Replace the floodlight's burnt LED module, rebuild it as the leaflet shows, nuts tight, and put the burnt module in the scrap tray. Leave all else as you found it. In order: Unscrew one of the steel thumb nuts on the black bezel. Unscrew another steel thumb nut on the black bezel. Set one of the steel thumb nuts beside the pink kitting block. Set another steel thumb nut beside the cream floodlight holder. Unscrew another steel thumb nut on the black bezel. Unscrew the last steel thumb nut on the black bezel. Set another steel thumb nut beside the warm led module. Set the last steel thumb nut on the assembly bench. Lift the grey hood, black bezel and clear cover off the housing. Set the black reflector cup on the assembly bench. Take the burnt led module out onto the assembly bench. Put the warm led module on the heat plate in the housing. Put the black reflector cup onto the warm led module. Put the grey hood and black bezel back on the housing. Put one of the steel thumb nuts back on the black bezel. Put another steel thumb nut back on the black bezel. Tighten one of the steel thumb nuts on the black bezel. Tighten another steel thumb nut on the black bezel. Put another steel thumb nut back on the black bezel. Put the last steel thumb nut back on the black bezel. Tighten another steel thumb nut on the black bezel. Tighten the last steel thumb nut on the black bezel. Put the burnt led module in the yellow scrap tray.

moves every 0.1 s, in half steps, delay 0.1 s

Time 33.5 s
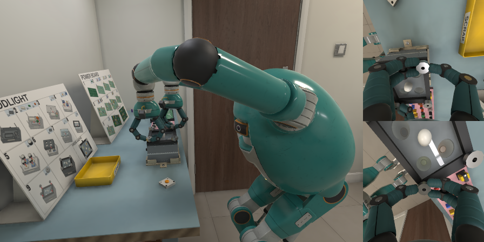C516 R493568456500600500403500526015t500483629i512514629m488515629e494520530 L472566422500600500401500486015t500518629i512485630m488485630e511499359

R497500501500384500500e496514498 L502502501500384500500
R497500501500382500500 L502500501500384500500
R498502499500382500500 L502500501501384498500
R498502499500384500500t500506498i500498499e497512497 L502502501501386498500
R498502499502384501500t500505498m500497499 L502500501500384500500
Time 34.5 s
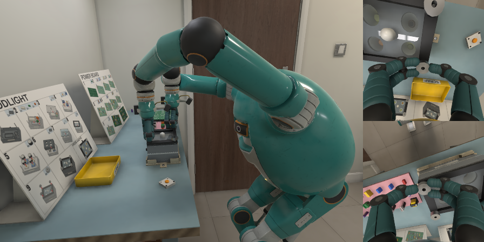C516 R493568456500600500480500402015t500483629i512514630m488515629e493526529 L472566422500600500517500402015t500517629i512485630m488485630e515490363

hold
R499502497500504500500t500504499 Lt500497499i500501500m500502499
R499502497500506500500t500501500i500499500m500499500 L501500503500506500500t500499500m500501500
R499502497500514500500t500499500i500501500m500501500 L501500503500514500500t500501500i500499500m500499500
R499502497500528500500t500498500i500502500m500502500 L499502502500528500500t500502500i500498500m500497500
R498502499500562500500t500497500i500504500m500504500 L500502500500562500500t500503500i500496500m500496500
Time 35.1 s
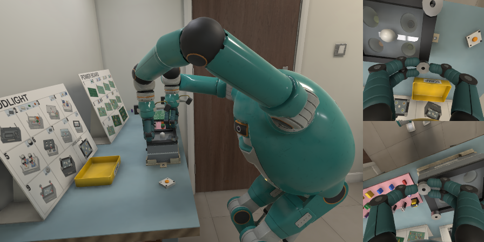C516 R493568456500600500472500404017t500481630i512515630m488515630e493526529 L472566422500600500511500401017t500519630i512484630m488485630e514491363

R498502499500598500500i500504500 L500500500500598500500t500503500m500496500
R498500499500614500500t500498499 L500500500500614500500t500502499
R500500500500616500500e505480504 L500500500500616500500e492518493
R500500500499616502500i500502500m500501500 L500500500500614500500i500499500m500499500
R502500501499618502500 L500500500500616500500i500499500
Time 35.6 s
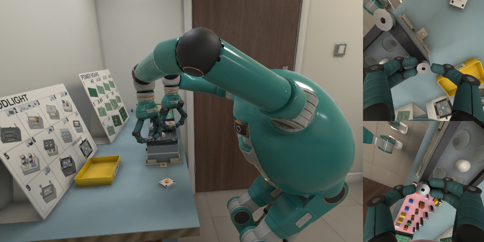C516 R493568456500600500406500465024t500478629i512519630m488519630e494522530 L472566422500600500426500432024t500522629i512481630m488481630e512496360

R500500500498616499500t500500501m500501501 L500502500502614501500
R500500500498616499500e505482504 L500502500502614501500e495518491
R500500500500616500500t500501501m500501501 L500500500500616500500t500499501m500499501
R500500500500618500500 L500500500499616502500
R499500502500618500500 L500502500500616500500
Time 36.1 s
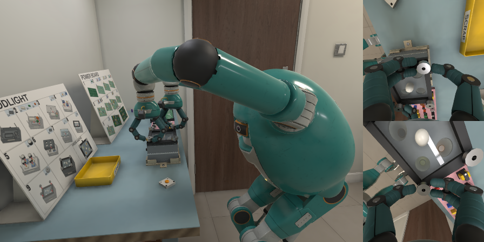C516 R493568456500600500426500567025t500478630i512520630m488520631e495518530 L473566422500600500406500533024t500522629i512480630m488480630e510502358

R500500500500616500500e507478505 L500500500500616500500e495516496
R500500500500616500500 L499500502502614501500
R500498500500616500500 L500500500502614501500e495516496
R500500500498616499500 L500500500500616500500
R500500500499616502500 L500500500500616500500
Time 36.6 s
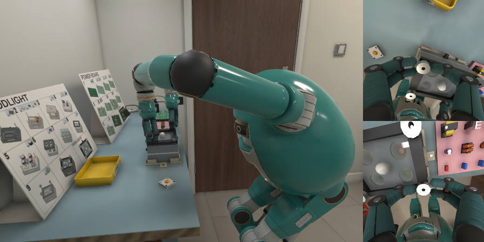C516 R493568456500600500525500597024t500479630i512520630m488520631e496513531 L472566422500600500484500599024t500521630i512480630m488480631e508507357

R500500500500616500500 L500500500500616500500e496512498
R500500500500616500500 L501500498502614501500
R500500500500618500500e507478503 L500500500502616501500
R500500500500616500500 L500502500500616500500
R500500500500616500500 L500500500499616502500e495512502
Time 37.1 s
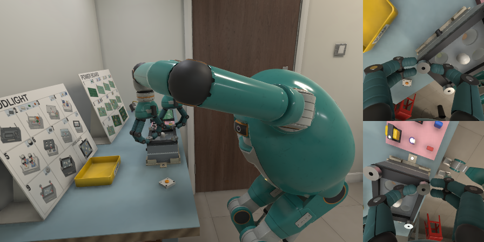C516 R493568456500600500598500522024t500479630i512520630m488520631e498508531 L472567422500600500580500560024t500521630i512480630m488480631e507511356

R500500500498616499500 L500500500502616501500
R500500500498618499500 L500500500502616501500
R500500500500616500500e510478497 L498502499500614500500e496508500
R500500500500616500500 L500500500500616500500
R500500500500608500500 L500498500500608500500
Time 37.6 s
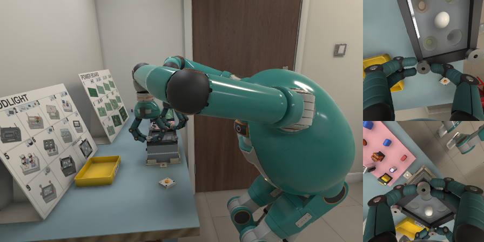C516 R493568456500600500565500424024t500479630i512520630m488520631e500503531 L472567422500600500591500458024t500521630i512480630m488480631e506515356

R500500500500568500500 L500500500500568500500
R500500500500524500500
hold
hold
Rt500504500i500496501m500496500 Lt500496500i500504501m500505500
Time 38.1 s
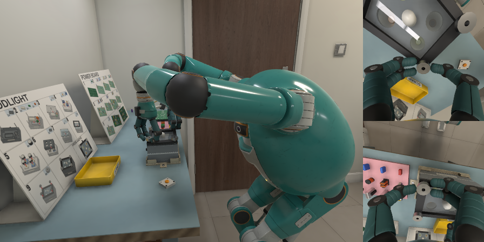C516 R493568456500600500528500404024t500479630i512520630m488520631e500502531 L472567422500600500566500425024t500521630i512480630m488480631e506516356

R500500500500498500500t500505500m500495500 Lt500495500
R500500500500496500500t500502500i500495501 L500500500500496500500t500500499i500500501m500501500
R500500500500492500500t500501498i500500499m500500499 L500500500500492500500t500499499i500500499m500500499
R498500499500478500500t500504497i500498498m500498498 L499500502500480500500t500495496i500503497m500503497
R498500499500462500500t500508495i500496497m500496497 L500500500500462500500t500491495i500506496m500506496
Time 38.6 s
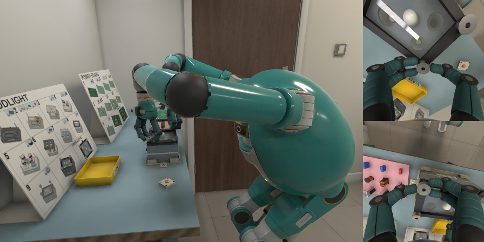C516 R493568456500600500537500407019t500481629i512517630m488516630e500503531 L472567422500600500572500431019t500519629i512483630m488483630e506516356

R501500498500440500500t500508496i500495497m500495497e497506501 L500500500500440500500e503488499
R501498498500420500500t500509496i500493497m500494498 L499500502500420500500t500491496i500506498m500506498
R501498498500402500500m500494498 L499498502500402500500t500492497m500505499
R501498498500388500500i500494498 L499498502500390500500
R501498498500382500500i500494498m500494498e494514500 L500500500500384500500t500491496e506482502
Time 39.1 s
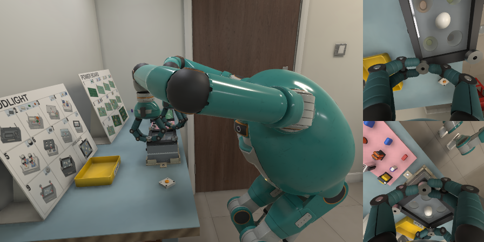C516 R493568456500600500592500460014t500483629i512515629m488514629e499507531 L473567422500600500600500502014t500517629i512485629m488486629e507513356

R500500500500384500500t500508497 L498500499498384499500t500492496
R502500501500384500500t500507497i500495498m500495498 L498500499498384499500t500493497
R502500501502382501500t500506498i500496499m500496498 L498500499500384500500t500494497i500504499m500504499
R502500501502382501500t500505498i500497499e496514498 L498500499500384500500m500503499e504484500
R502500501500382500500t500504498i500498499m500497498 L499500497500382500500t500495497i500503499
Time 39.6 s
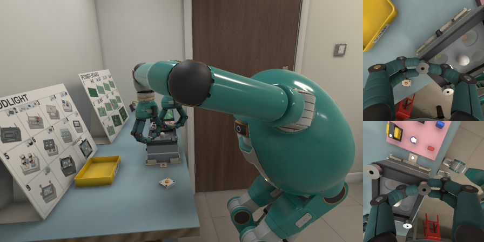C516 R493568456500600500577500563014t500483629i512515630m488514630e497511531 L472567422500600500546500589014t500517629i512485630m488486629e508509356

R501500503500382500500t500504498i500499499 L499500497500382500500t500495498m500502499e506482500
R499500502500384500500t500503499m500498499 L499500497499384497500t500496498
R499500502502382501500i500499500 L499500497499384497500
R499502502502382501500e496514500 L501502498500384500500i500502499e507480503
R499502502500384500500 L501502498500384500500
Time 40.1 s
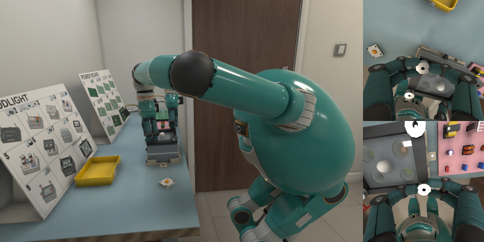C516 R493568456500600500479500598015t500482630i512515630m488514630e495516531 L472567422500600500442500582014t500517629i512485630m488485629e509505357

R499500502500384500500t500504498 L501500498500384500500m500502500
R499502502500382500500e496516498 L501500498499384497500e507480505
R499502502500382500500 L503500499501382498500
R499500502500382500500 L503500499500382500500
R498500499502384501500e495516496 L503502499498386499500
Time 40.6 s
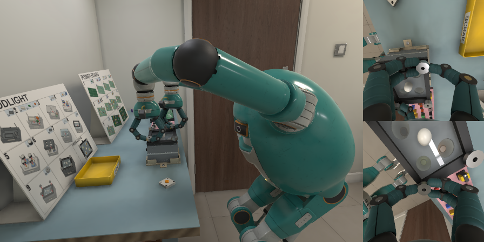C516 R493568456500600500403500525015t500483629i512515630m488514630e494521530 L472566422500600500401500486015t500517629i512485630m488485630e511500359

R498502499500384500500 L502502501498386499500e506478511
R498500499500384500500 L502500501500384500500
R498500499500382500500 L502500501500384500500
R498500499500384500500e497512497 L502502501501386498500e508476512
R498500499500384500500 L502500501501386498500
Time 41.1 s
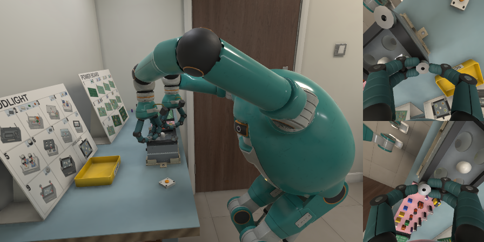C516 R493568456500600500433500426015t500482629i512515630m488514630e494525530 L472566422500600500466500406015t500517629i512485630m488485630e513494361

R498500499500390500500 L501498503500392500500
R499496497500430500500 L501496503500432500500
R501494498 L501494503500476500500
hold
R499496497500500500500
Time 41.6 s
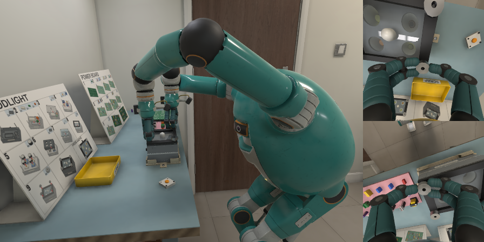C516 R493567456500600500479500402015t500483629i512515631m488515630e493527529 L472566422500600500517500402015t500517629i512485630m488485630e514491363

Rt500503499i500498499m500497498 L500498500
R500500500 Lt500498499i500502499m500501499
hold
hold
R500496500500502500500 L500496500t500497499m500502499
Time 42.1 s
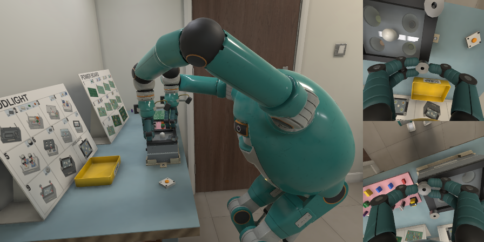C516 R493567456500600500480500402015t500483630i512515631m488515629e493527529 L472566422500600500517500401015t500517629i512484630m488485630e514490363

R500492500500504500500 L500492500500504500500
R497486501500512500500t500504499m500496498 L499488497500514500500
R491482501500524500500e503478503 L499488493500524500500
R478480502500540500500e508456506 L498490484500540500500e500506494
R466480503500556500500e508460506 L499492476500558500500e505506478
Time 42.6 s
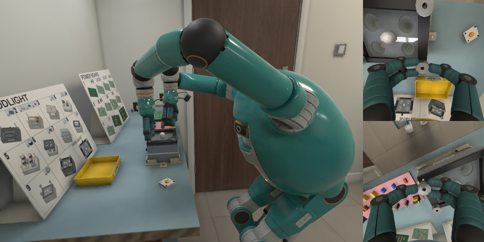C516 R491563456500600500462500408015t500483630i512515631m488515629e494521529 L472563420500600500498500400015t500517629i512484630m488485630e515491361

R450484506500572500500e506476502 L498496467502576501500e505514466
R437494507500586500500t500503498m500497498e503490499 L498506458500590500500t500496498i500504499m500503499e505522461
R428502507500596500500e500494496 L497512455500596500500t500495497m500504498e507524462
R423506508499602502500i500499499e499496493 L496514457500602500500i500504498
R422514507499606502500e496498488 L498522458499604502500t500494497i500505498m500505498
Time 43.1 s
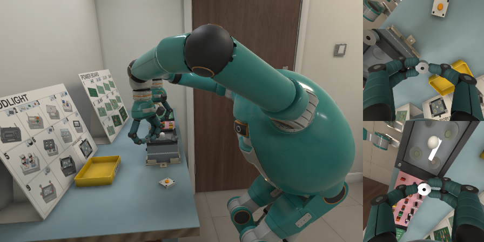C516 R473562458501600500406501465015t500483630i512516631m488515629e494518528 L471564410500600500425500434014t500517629i512484630m488485630e517496351

R423520508499606502500i500498499 L498530462500602500500t500495498m500504498
R426528506500606500500t500504498m500496498 L498536469500604500500
R432538507500606500500i500497499 L498540473500604500500
R439546505499606502500 L499542480500604500500i500504498
R448556505499604502500 L500544485500602500500e500528485
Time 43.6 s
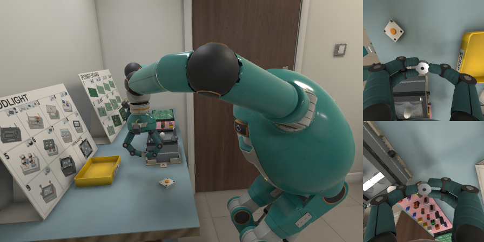C516 R454571460501600500420501560015t500483630i512516630m488515629e492521524 L471574401500600500403500525014t500517629i512485630m488485630e517506344

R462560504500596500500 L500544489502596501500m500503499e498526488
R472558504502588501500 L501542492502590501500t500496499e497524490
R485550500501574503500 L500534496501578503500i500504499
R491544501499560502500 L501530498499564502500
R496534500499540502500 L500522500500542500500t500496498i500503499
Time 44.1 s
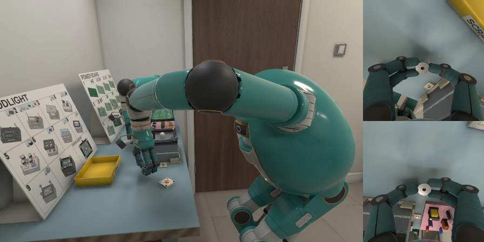C516 R447585460500600500484500599015t500483630i512515630m488515629e491528521 L471585399500600500449500586015t500517630i512485630m488485630e516512342

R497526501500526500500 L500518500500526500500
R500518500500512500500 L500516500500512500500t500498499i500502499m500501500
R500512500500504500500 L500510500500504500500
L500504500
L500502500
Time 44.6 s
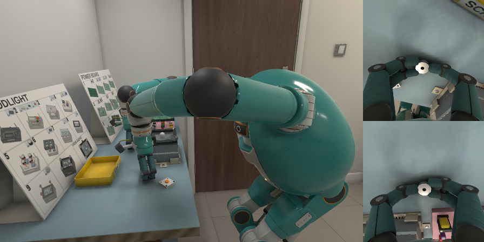C516 R447590461500600500496500600015t500483630i512515630m488515629e491530521 L471588399500600500460500592015t500517630i512484630m488485631e515514342

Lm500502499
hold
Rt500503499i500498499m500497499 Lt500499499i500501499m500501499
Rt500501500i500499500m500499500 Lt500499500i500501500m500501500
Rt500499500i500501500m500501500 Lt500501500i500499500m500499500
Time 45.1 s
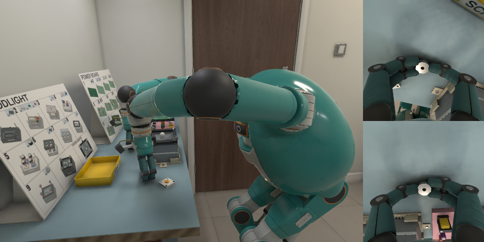C516 R447590461500600500496500600015t500483630i512516630m488515629e491530521 L471588399500600500460500591016t500517630i512484630m488485630e515514342

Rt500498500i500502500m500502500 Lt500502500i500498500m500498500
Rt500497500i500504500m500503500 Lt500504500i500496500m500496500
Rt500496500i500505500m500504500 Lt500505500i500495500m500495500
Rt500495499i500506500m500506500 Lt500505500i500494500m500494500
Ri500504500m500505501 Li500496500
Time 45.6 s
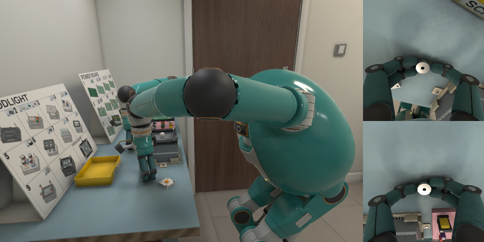C516 R447590461500600500496500600025t500478630i512521631m488519630e491530521 L471588399500600500460500591026t500522630i512479630m488480631e515514342

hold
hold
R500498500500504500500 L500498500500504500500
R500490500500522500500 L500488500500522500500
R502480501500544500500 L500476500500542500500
